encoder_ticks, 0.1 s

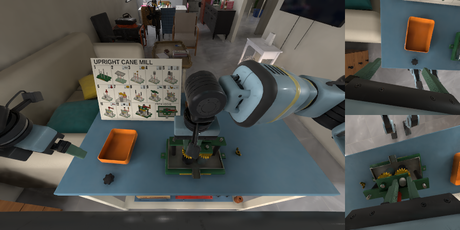R joints 114 26 -85 120 91 -94 -85, 377 -60 149, 0 1 -100, 1 100 1, 24. L joints 117 80 -80 143 93 -92 53, 342 311 185, 16 -2 -99, -18 -98 -1, 110. Torso joints 423. Base. Head 0 48. Camera 184 0 510, 67 0 -74, 0 -100 0
3345,2339,1078,3418,3086,980,1083,24,3381,2957,1143,3672,3102,1002,2647,110,423,0,0,2048,2048,2594

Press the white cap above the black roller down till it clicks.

3356,2338,1089,3417,3103,971,1084,32,3381,2957,1143,3672,3101,1002,2647,110,423,0,0,2048,2048,2594
